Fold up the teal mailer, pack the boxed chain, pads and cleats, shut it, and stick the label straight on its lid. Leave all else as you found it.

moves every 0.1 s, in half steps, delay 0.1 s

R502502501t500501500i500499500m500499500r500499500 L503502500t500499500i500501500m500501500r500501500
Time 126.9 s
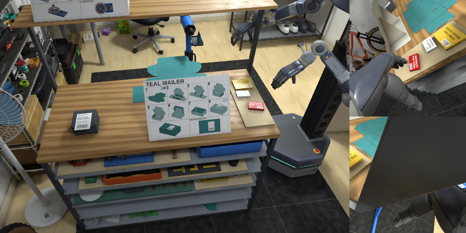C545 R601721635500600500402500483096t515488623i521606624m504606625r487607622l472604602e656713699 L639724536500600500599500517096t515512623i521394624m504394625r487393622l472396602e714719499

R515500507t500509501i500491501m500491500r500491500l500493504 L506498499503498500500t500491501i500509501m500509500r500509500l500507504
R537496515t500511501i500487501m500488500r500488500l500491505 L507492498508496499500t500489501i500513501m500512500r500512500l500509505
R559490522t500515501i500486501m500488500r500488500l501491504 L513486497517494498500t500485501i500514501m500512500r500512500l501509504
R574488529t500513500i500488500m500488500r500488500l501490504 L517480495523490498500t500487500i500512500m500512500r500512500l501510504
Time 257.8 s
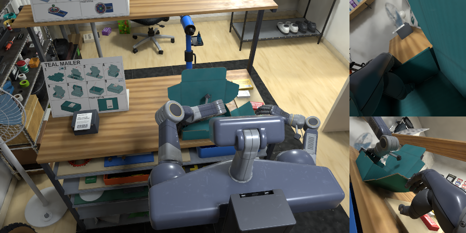C545 R602747492431564534442423529043t515518624i521576625m504576625r488577622l473579609e635764403 L501756491466594511594534502004t516469623i520450625m504450624r488449620l472448610e491688441

hold
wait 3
R499500502
Lt503470488l501503499
hold
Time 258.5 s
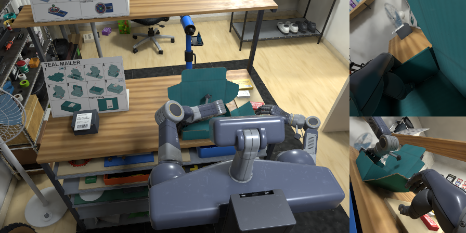C545 R602747492431564534442423529043t515518624i521576625m504576625r488577622l473579609e635763403 L501756491467594511594533502003t516468623i520449625m504450624r488449620l472448610e490688441

R500502500
hold
Lt501484495i500510496m500503498l500501500
Lt500499500i500501500m500501500l501500500
Lt500501500i500499500m500499500r500498500l500499500
Lt500502500i500498500m500497500r500497500l500498500
L500516497t500502499i499495500m500495500r500495500l500497500
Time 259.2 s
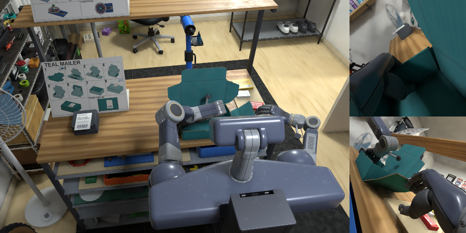C545 R602747493431564534442423529043t515518624i521576625m504576625r488577622l473579609e635763403 L501756491465593510594535502008t516472623i520447626m504450624r488449620l472447610e491689441

Lt500506500i499487500m500488500r500491500l500488500
Lt499511501i500481499m500488500r500486501l501482499
Lt499512502i501486499m500487501r500487502l501483499
Lt499514502i502494500m500491501r500491502l502487498
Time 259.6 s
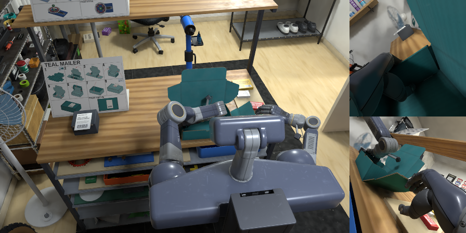C545 R603747493431564534442423529043t515518624i521576625m504576625r488577622l473579609e635763403 L501757491462592510593537503023t516473622i519432625m504437624r488436620l472431610e492690442

Lt499515502l500497499
Lt498516502r500498500l499502500
Lt498517502i500501500
L498508499499500492500t498517502
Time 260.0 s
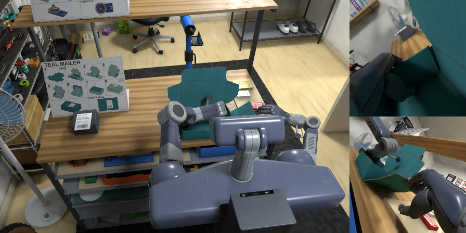C545 R603747493431564534442423529043t515518624i521576625m504576625r488577622l473579609e635763403 L501757491462592510592538503031t516475623i521430625m504430625r488430622l472426609e493690442

L497502497498502477500t498518502e468474495
L495496496500502469500
L495490496501500467500
L495490496500500474500t500504500
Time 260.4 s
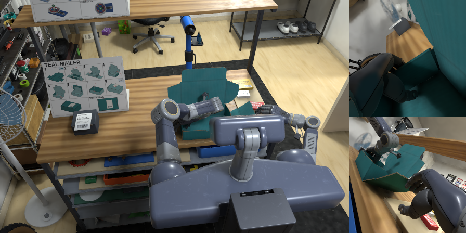C545 R603747493431564533442423529043t515518624i521576625m504576625r488577622l473579609e635763403 L501755491480597510598520503047t514492625i521430625m504430625r488430622l472427609e483684440

L497494497500500487500t501490500
Lt501485499
Lt501486499
hold
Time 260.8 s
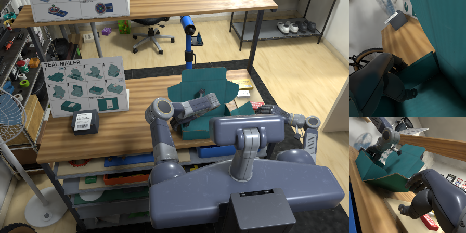C545 R603747493431564534442423529043t515518624i521576625m504576625r488577622l473579609e635763403 L501754491486598510599514503036t515482625i521430625m504430625r488430622l472427609e481683439

L497502497
hold
R497500497 L494502495
R497500495 L494502495
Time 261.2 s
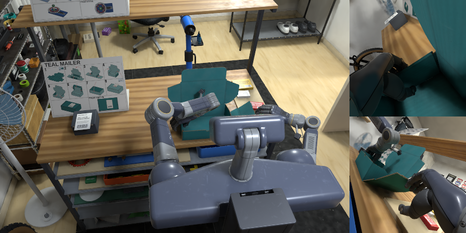C545 R602747493431564534442423529043t515518624i521576625m504576625r488577622l473579609e635763403 L501755491486598510599514503032t515477624i521430625m504430625r488430622l472427609e480683439

hold
hold
R498502499 L500496497
L501472498499498492500
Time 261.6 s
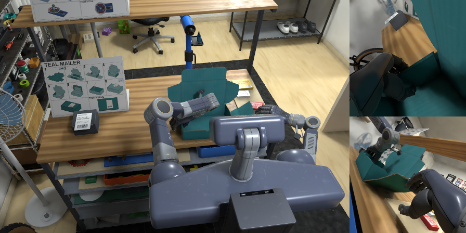C545 R602747492431564534442423529043t515518624i521576625m504576625r488577622l473579609e635764403 L501754491486598510599514503032t515477624i521430625m504430625r488430622l472427609e480683439

L504448498501496483500e484462485
L501436498502494481500
L495440496501494483500
L480456496
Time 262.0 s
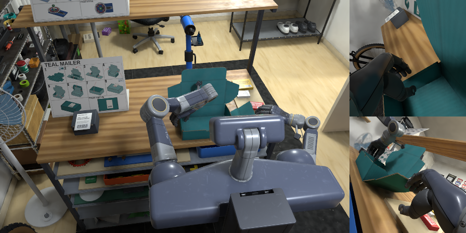C545 R602747492431564534442423529043t515518624i521576625m504576625r488577622l473579609e635764403 L502743491496599511600503506032t515477624i521430625m504430625r488430622l472427609e477677436

L470474496
L475494495
L487508497
L494516498
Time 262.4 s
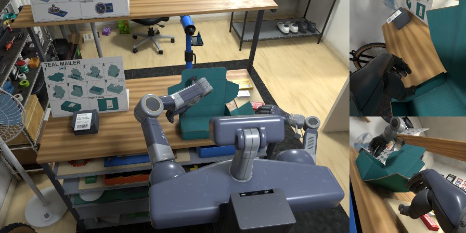C545 R602747492431564534442423529043t515518624i521576625m504576625r488577622l473579609e635764403 L497738491499599510600500507032t515477624i521430625m504430625r488430622l472427609e471674434

L497518497
L497518497
L497520497
L497506497498500499500
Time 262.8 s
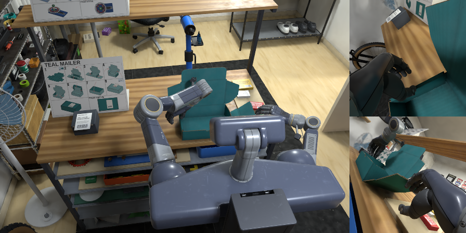C545 R603747492431564534442423529043t515518624i521576625m504576625r488577622l473579609e635764403 L497740491499599511600500507031t516476624i521430625m504430625r488430622l472427609e471675434

L501490498t499500501
L516490500
L533500498
L530522498
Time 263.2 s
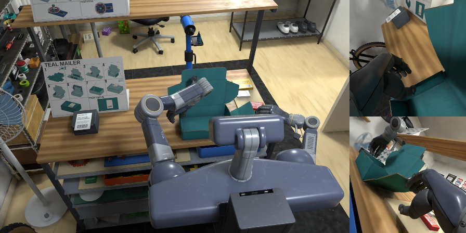C545 R602747493431564533442424529043t515518624i521576625m504576625r488577622l473579609e635764403 L499739491500599510600500507031t515477625i521430625m504430625r488430622l472427609e472675434

L517538498
L506544499
L503544500
L501528498
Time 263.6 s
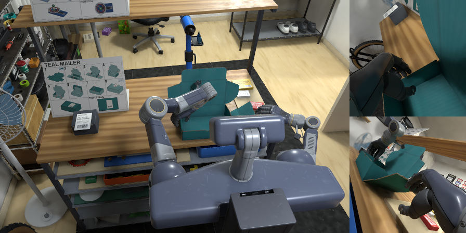C545 R602747492431564534442423529043t515518624i521576625m504576625r488577622l473579609e635764403 L503746491499599510600500507031t515476625i521430625m504430625r488430622l472427609e475679437

hold
hold
hold
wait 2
L498500499
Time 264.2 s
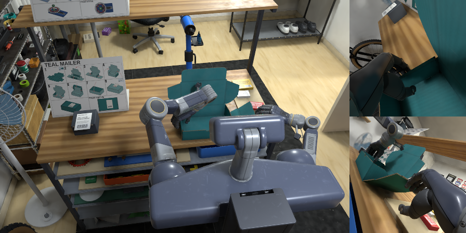C545 R602747492431564534442423529043t515518624i521576625m504576625r488577622l473579609e635764403 L504748491499599510600500507031t515476625i521430625m504430625r488430622l472427609e475681438

hold
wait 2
R485490516503488503500t500496500i500503500m500503500r500503500l500503500 L497516497500500503500t500494500i500505500m500505500r500505500l500505500
R470482530503476505500 L495532496501500506500
R460482524505478507500t500497500 L494538498499500507500t500494500i500505500r500505500l500505500e513512506
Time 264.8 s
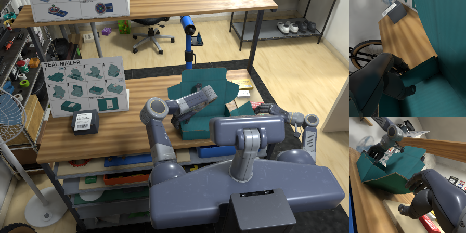C545 R599745496427562528442422522048t515515624i521578625m504578625r488579622l472581610e636760409 L503752491497599510600502507024t515472625i521434625m504434625r488433622l472431609e476683438

R455484507504486508500 L496534499499500507500t500495500i500505500m500505500r500505500l500505500
R453486498504492508500 L498522496500500510500t500495500i500505500r500505500l500505500
R452486492504496508500 L499510494500500513500t500495500i500505500m500505500r500505500l500505500
R451488491504498508500e487508500 L500504497500500513500t500495500i500505500m500505500r500505500l500505500
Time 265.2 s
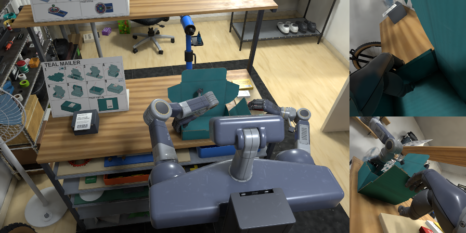C545 R589741496421557524445418516049t515514624i521579625m504579625r488580622l472582609e633760413 L503756491489599510599510507012t515466625i521439625m504439625r488439622l472437609e480686440

R449488492502498507500 L501504498500500513500t500495500i500505500m500505500r500505500l500505500
R448490494501498506500 L500506497499500514500t500495500i500501500m500505500r500505500l500505500
R450490495 L500508497500500513500t500493498i500503499m500501500r500501500l501506500
R453492495 L500506497499500507500t502481492i499510496m500503498r500503499l501501500
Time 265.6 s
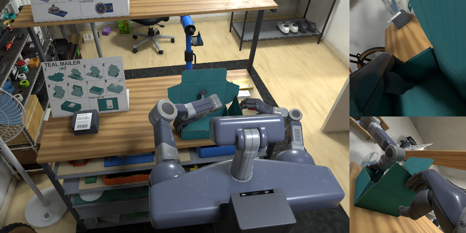C545 R580739496419554523448416515049t515514624i521579625m504579625r488580622l472582609e631762412 L502757491480598509598519507007t515464625i521442626m504443626r487443622l472441609e484687441

R454492493 Lt504470485i499516493m500506496r501505498l501502499
R458496494 L498506499t504467483i499517493m500508496l501503499
R463500495500500497500 Li499518492l501502499
R467502496499498494500e505492509 Lm501508496r500505498
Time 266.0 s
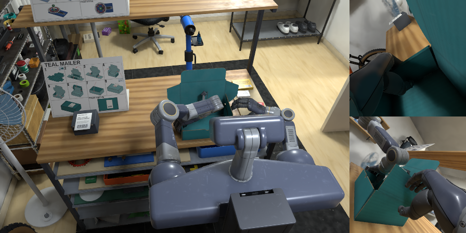C545 R570737495419554523448416515049t515514624i521579625m504579625r488580622l472582609e628764412 L503757491479597509598521507003t515461624i521443625m504443625r488443622l472442609e485688441

R468504498498496490500 Lt503469485
R470506499497490482500i500502500
R470508502496484473500
R473508501494482469500i501503501
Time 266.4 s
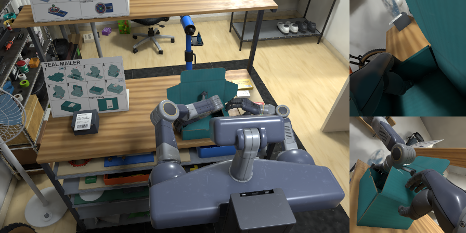C545 R564738495424562518439422513049t515514624i520578625m504579625r488580622l472582609e629761415 L502757491478597509598521507003t515461624i519443625m505443625r487443622l472442609e485688441

R477508502495480468500i501503501
R482508500497478469500
R484508500498478470500
R489506501498480470500
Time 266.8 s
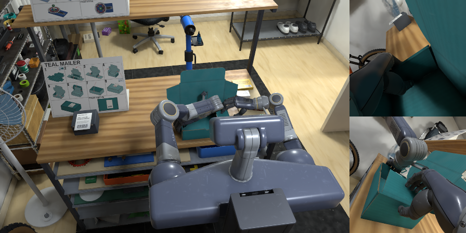C545 R561740495438579505422438505050t515514624i521581626m504579625r488580622l472582609e632751426 L502757491478597509598521507003t515461624i519443625m505443625r487443622l472442609e485688441

R492506501500482469500
R493506499502482468500i500499500
R494504498503482471500e494440539 Lt503470485r501506498l500501500
R497502497500490482500m500500501
